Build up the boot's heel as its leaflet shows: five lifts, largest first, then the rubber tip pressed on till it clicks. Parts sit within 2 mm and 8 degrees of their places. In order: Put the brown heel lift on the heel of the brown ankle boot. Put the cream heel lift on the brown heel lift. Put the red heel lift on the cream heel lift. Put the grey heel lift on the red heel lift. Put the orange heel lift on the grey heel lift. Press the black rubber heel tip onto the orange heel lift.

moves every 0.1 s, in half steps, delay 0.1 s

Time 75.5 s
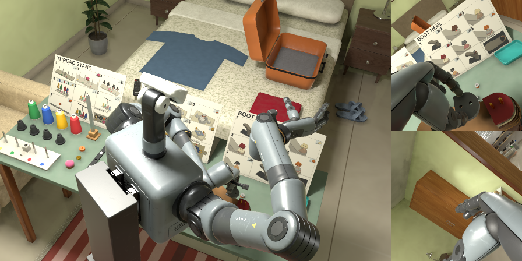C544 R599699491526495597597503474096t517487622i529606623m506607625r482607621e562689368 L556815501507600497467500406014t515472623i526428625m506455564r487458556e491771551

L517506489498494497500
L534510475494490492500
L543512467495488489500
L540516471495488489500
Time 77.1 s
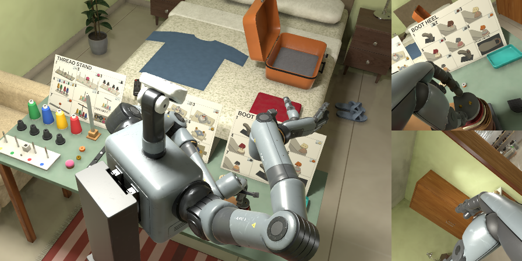C544 R598699492526495597597503474096t517487622i529606623m506607625r482607621e562689367 L566823494516598494477498403014t515472623i526429625m506455564r487458556e496776543

L500510500
hold
hold
hold
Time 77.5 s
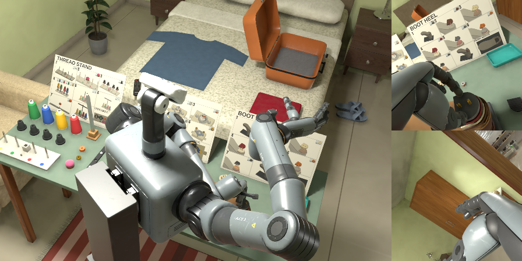C544 R598699491526495597597503474096t517487622i529606623m506607625r482607621e562689368 L566825494516598493477497403014t515472623i526428625m506455564r487458556e496777543

Lt503489497i499512497m500500501r500499501
Lt502498499i499506498m500501505r500501504
Lt502507500i500499499m500499507r500503507
Lt502510500i500496500m500500509r500502507
Lt502511500m500500507r500500506
Lt501510501i501495501
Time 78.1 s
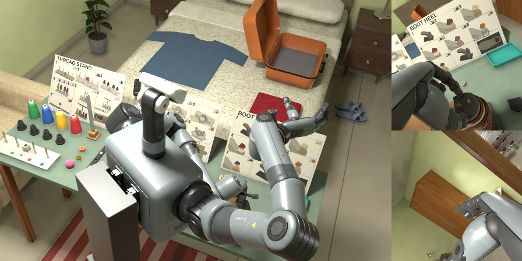C544 R598699492526495597597503474096t517487622i529606623m506607625r482607621e562689368 L566825494516598493477497403018t517476623i526428624m506455571r487460563e496777543

Lt500504500r500500502
L500504500t499500500i500497500
L500500500
L500494500t500498500
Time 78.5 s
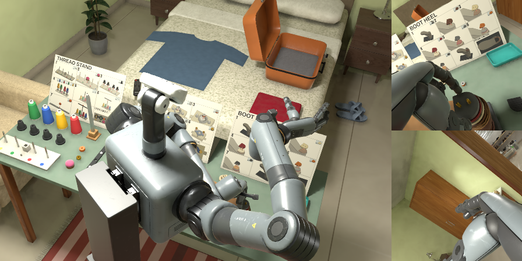C544 R599699491526495597597503474096t517487622i529606623m506607625r482607621e562689367 L566825494516598494477498403028t517484623i526423625m506456575r487460567e496777543

L500494500i500501500
L500498500
Li500502500
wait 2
L500480500
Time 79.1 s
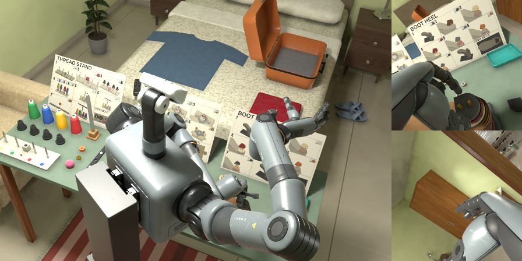C544 R599699491526495597597503474096t517487622i529606623m506607625r482607621e562689367 L566824494516598494477498403026t517483623i526425625m506456575r487460567e496776543

L499460506499500498500t500498500i500503500
L488458529495500489500t500496500i500505500
L476466557490502478500t500496500e435476565
L467480577487504470500t499500500i500501500e402468580
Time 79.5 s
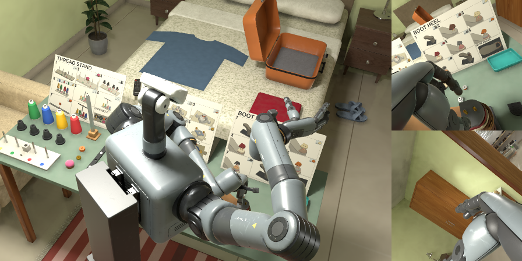C544 R599699491526495597597503474096t517487622i529606623m506607625r482607621e562689367 L565817496520598492476497403023t517481623i526427625m506456575r487460567e493775546

L462496588486504468500t500496499i500504499m500500499r500500499e378464577
L461510593484506470500t500499500i500501500m500501500r500500501e360456564
L463518592486510471500t501498500i500503500r500499500e353446550
L465530591485512474500t501494499i500507499m500500498r500500498e360440531
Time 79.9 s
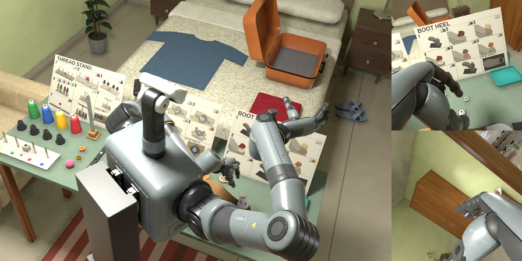C544 R598699492525495597597503475096t517487622i529606623m506607625r482607621e562689367 L557815517543588480471492405018t517478623i526431625m506456575r487460567e460765564

L466540590487514477500t500499500i500501500m500499500r500500499e374438517
L468550589489516481500i500497500m500500501r500500501e400444504
L468558586490518485500
L469566583491520489500r500500501
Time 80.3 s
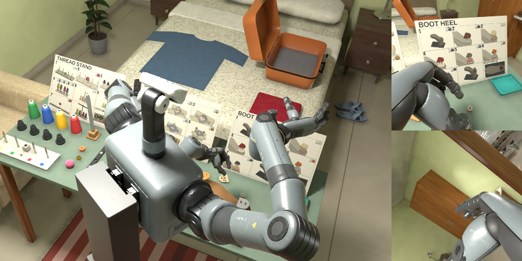C544 R598699491525495597597503475096t517487622i529606623m506607625r482607621e562689367 L551822533552579469461490409015t517476623i525433624m506456574r487460566e442756566

L471570579492520491500e445502482
L472574574493522493500e450532471
L471576572495522496500e457550464
L468576572496522498500
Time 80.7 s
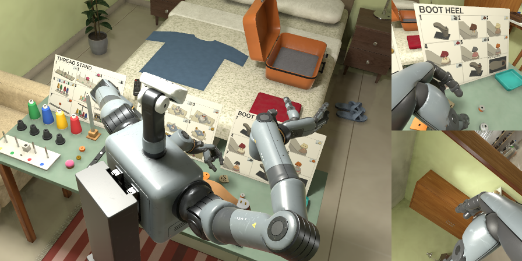C544 R599699492526495597597503475096t517487622i529606623m506607625r482607621e562689367 L544837551550573454444487418017t517477623i526430625m506457575r487460567e428760560

L467576570495522496500
L465574569495522496500
L459570568496522498500
L453560567496524498500
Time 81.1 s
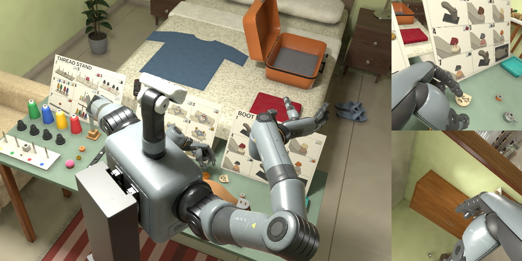C544 R598699491526495597597503475096t517487622i529606623m506607625r482607621e562689367 L538851564544571445432487428017t517477623i526430625m506457575r487460567e427769555

L450552562496524498500
L455536552496518498500
L462524537496514498500
L478512522
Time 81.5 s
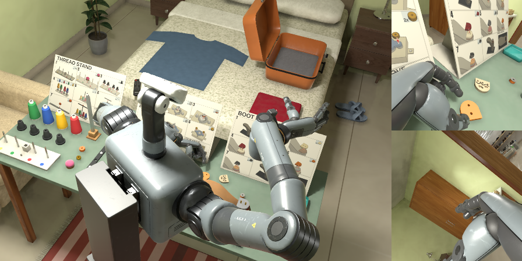C544 R599699492526495597597503474096t517487622i529606623m506607625r482607621e562689367 L527861577536568436421486440017t517477623i526430625m506457575r487460567e433775553

L494506506498502501500
L500502500
hold
L502504499
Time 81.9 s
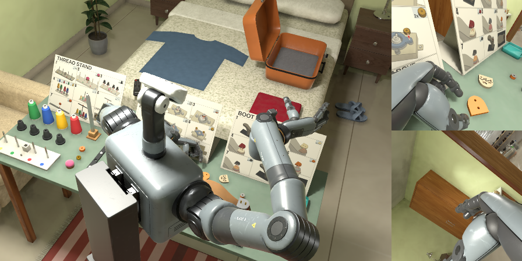C544 R599699491526495597597503474096t517487622i529606623m506607625r482607621e562689367 L524862580534567434419486443017t517477623i526430625m506457575r487460567e435776554

L515508490
L527512479
L542520469
L549524465500498500500
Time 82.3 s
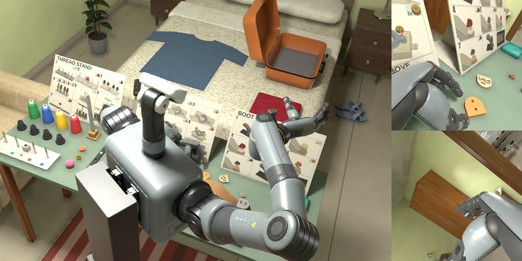C544 R598699492526495597597503474096t517487622i529606623m506607625r482607621e562689367 L527864577534567434419485443017t517477623i526430625m506457575r487460567e437777553

L539530472
L522532483
L509522492
hold
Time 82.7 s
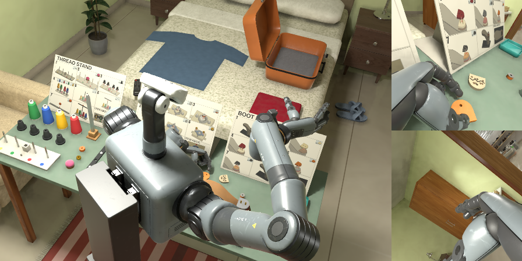C544 R599699491526495597597503474096t517487622i529606623m506607625r482607621e562689367 L535869571534567434419485443017t517477623i526430625m506457575r487460567e442782551

hold
hold
hold
hold
L501504502
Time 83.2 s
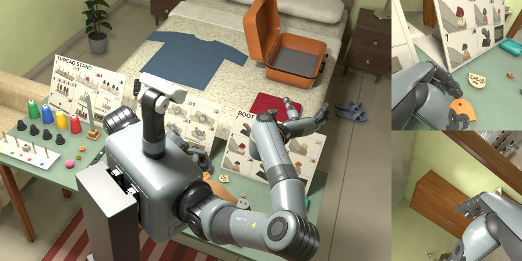C544 R599699491526495597597503474096t517487622i529606623m506607625r482607621e562689367 L536870571535567434419485443017t517477623i526430625m506457575r487460567e443782551

hold
hold
L499508503
L499512503
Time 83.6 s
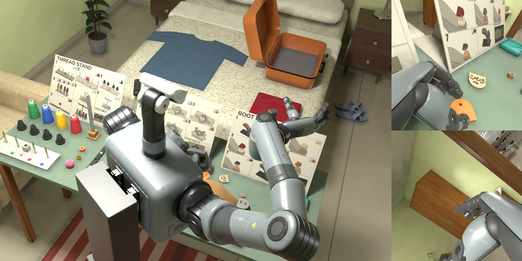C544 R599699492526495597597503474096t517487622i529606623m506607625r482607621e562689367 L536870571535567434419485443017t517477623i526430625m506457575r487460567e443783551

L500514500
L500512500
L500510500502498499500
hold
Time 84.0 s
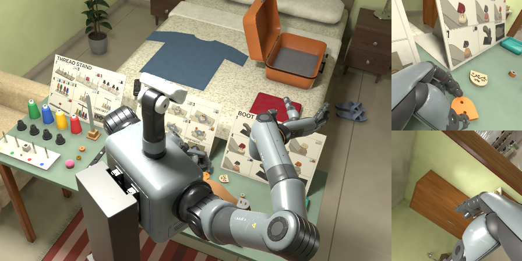C544 R599699492526495597597503474096t517487622i529606623m506607625r482607621e562689367 L536872572535567434419486443017t517477623i526430625m506457575r487460567e444784550

L500504500500500500500
Lt500498500i500501500
Lt500496500i500504500
hold
Lt499496500
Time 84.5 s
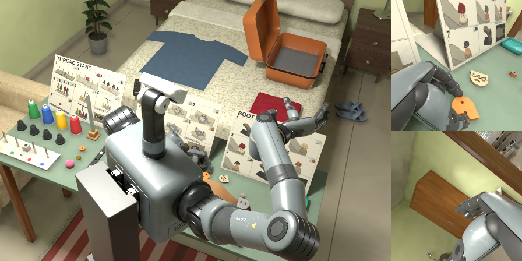C544 R599699491526495597597503474096t517487622i529606623m506607625r482607621e562689367 L536872571535567435420486442015t518475623i525432625m506457575r487460567e444784549

Lt499496500i499504500
hold
Lt499496500i499504500
Lt500497499i500503499m500500499
Lt500492498i499507498m500500498r500500498
Lt501487496i499512496m500500497r500500497
Li499513496m500500497r500500497
Lm500500497r500500497
